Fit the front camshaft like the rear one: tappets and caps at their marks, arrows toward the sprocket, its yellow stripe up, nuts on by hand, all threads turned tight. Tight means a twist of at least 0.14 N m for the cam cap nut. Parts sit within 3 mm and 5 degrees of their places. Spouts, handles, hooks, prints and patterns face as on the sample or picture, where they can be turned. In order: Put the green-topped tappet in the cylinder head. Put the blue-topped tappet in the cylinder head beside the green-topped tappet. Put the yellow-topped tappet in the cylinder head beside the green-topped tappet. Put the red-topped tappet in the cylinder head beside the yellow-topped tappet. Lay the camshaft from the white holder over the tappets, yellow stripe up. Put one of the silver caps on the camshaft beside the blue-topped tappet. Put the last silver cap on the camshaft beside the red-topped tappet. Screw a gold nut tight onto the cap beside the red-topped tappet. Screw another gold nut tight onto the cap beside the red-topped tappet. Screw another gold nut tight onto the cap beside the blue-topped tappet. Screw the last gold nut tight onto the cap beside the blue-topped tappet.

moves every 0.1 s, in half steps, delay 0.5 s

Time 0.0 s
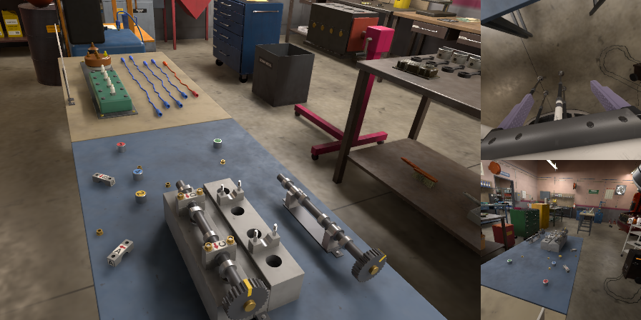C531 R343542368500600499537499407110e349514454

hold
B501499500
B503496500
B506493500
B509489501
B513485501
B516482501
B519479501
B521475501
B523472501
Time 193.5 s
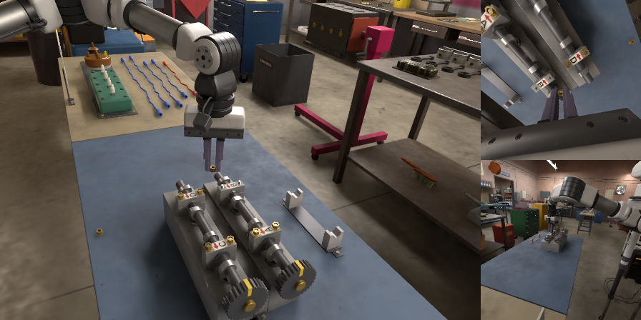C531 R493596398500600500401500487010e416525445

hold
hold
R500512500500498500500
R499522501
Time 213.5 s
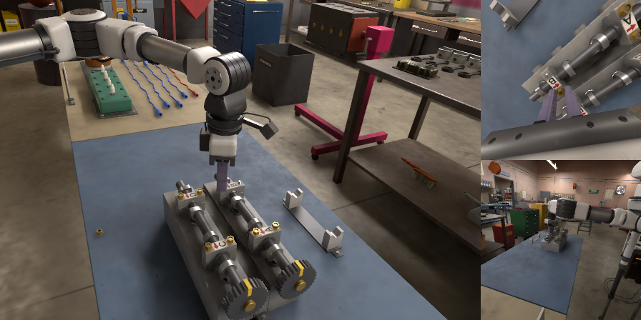C531 R495603395500600500517500401018e419543446

R500500500500388500500
R500500500500390500500
R500500500500390500500
R500500500501388499500
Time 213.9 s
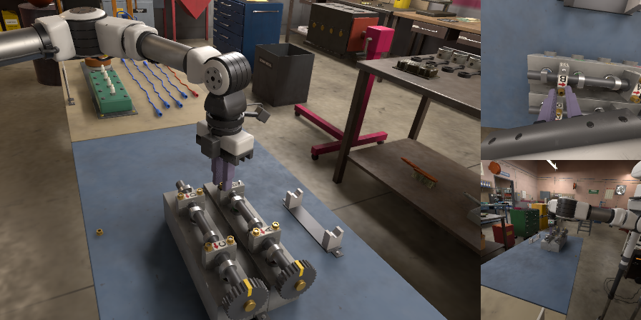C531 R495603395500600500584500446018e419541446

R500500500501388499500
R499500501500388500500e499498501
R499500501500388500500
R500500500501388499500
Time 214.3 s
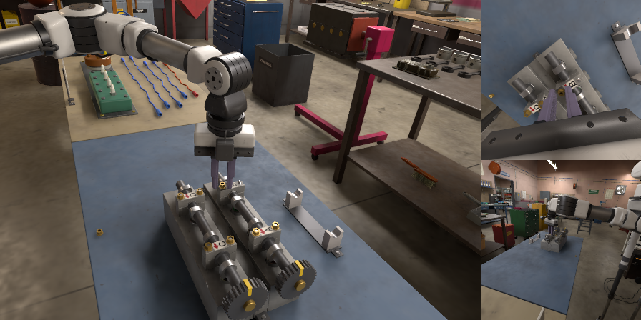C531 R495603395500600500597500526018e419539445

R501500499501390499500
R500500500500390500500
R499500501500388500500
R500500500501388499500
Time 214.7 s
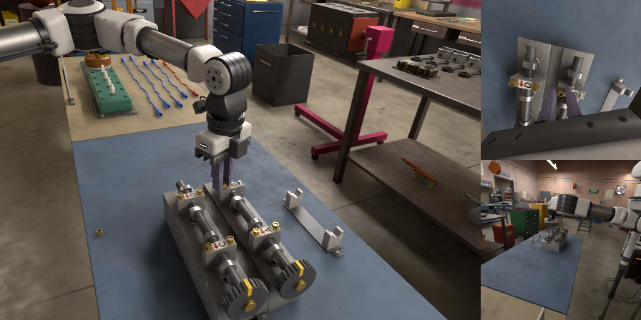C531 R495603396499600500545500589018e419538445

R500500500501388499500
R500500500500388500500
R500500500500390500500
R500500500501392499500
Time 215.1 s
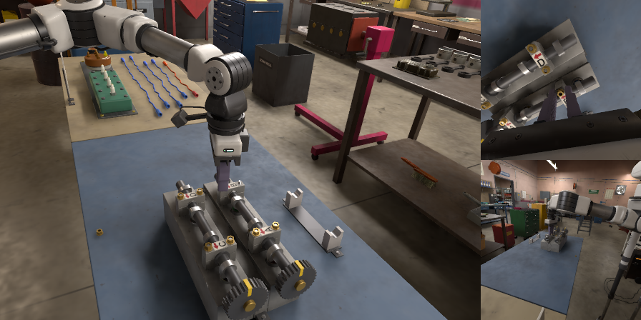C531 R495603396499600500464500593018e419535445

R500500500501400499500
R500500500500414500500
R500500500500448500500
hold
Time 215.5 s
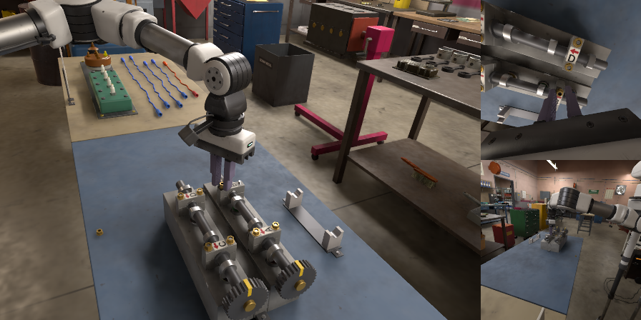C531 R495603395500600500407500536018e419532444

R500500500
hold
R500500500500500500483
hold
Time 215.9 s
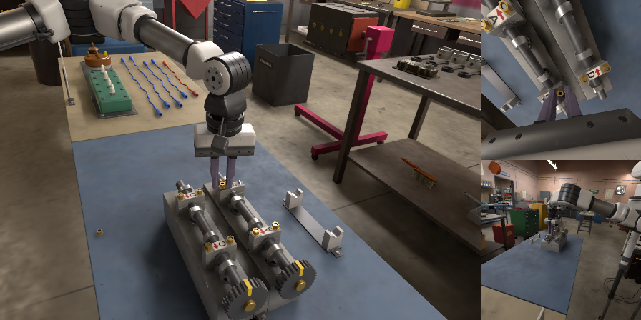C531 R495603395500600500403500477018e419529443

hold
hold
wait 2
R499502499500506500500
R499502499499536501500
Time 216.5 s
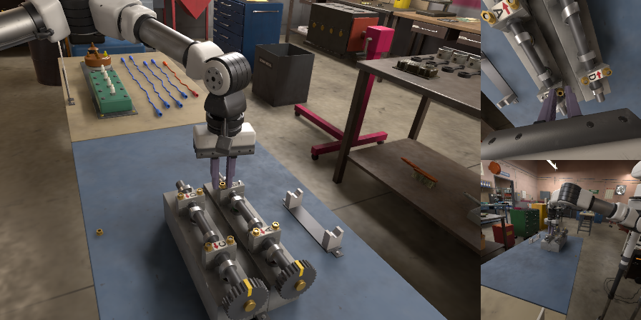C531 R495603395500600500403500476014e419529443

R499502499499570501500
R499502499499594501500
R497502500499606501500
R497502500499612501500
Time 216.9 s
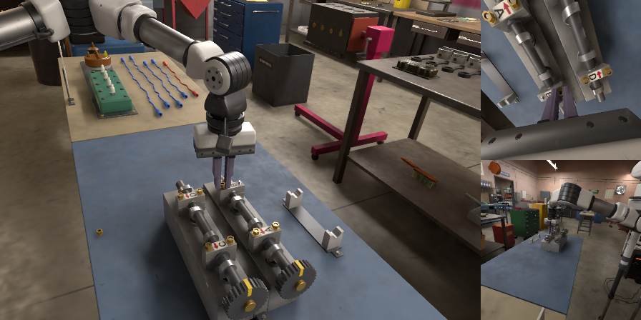C531 R495603395500600500403501477010e419529443

R497502500500612503500
R497502500500612503500
R497502500500614503500
R496502501500614503500
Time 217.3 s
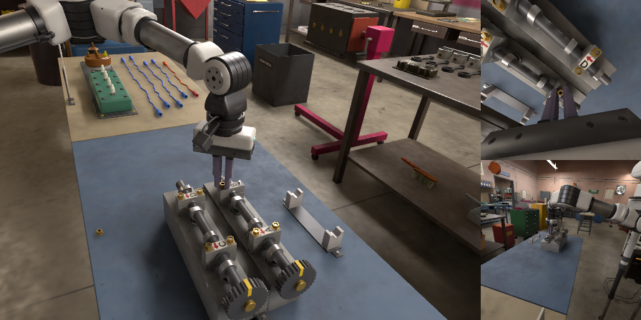C531 R495603395501600500408501540010e419532444

R496502501500612503500
R496502501500612503500
R496502501500612503500
R496502501501614501500
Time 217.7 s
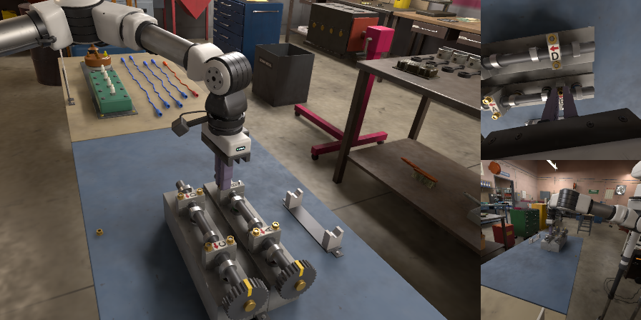C531 R496603395501600500468500595010e419535445

R497502503501614501500
R496502504501612501500
R497502503501612501500
R497502503501612501500
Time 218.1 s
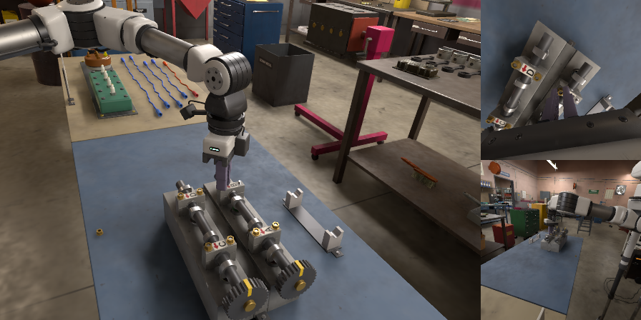C531 R496603395501600500548500588010e419537445

R498502504501612501500
R498502504501614501500
R498502504501614501500
R498502504501612501500
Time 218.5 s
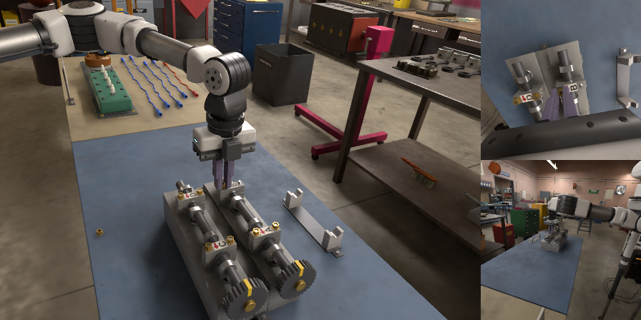C531 R495603395501600499597499523010e419539446

R500502503501612501500
R500502503501612501500
R500502503501610501500
R500502503500600500500
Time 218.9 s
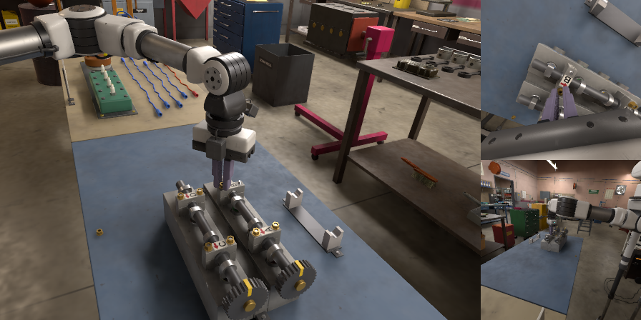C531 R495603395500600499582499442010e419541446

R501502501500586500500
R501502501500552500500
hold
hold
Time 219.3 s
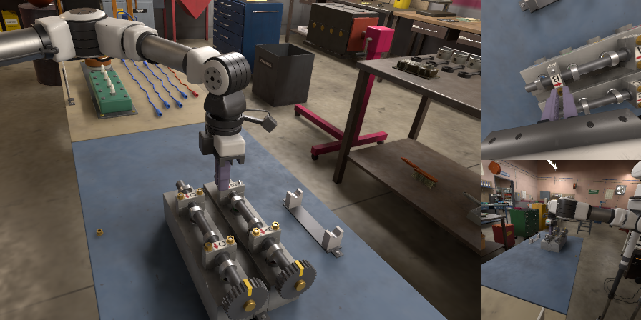C531 R495603395500600499513499401010e419543446

hold
R501502501500500500510
R501502501500500500508
hold
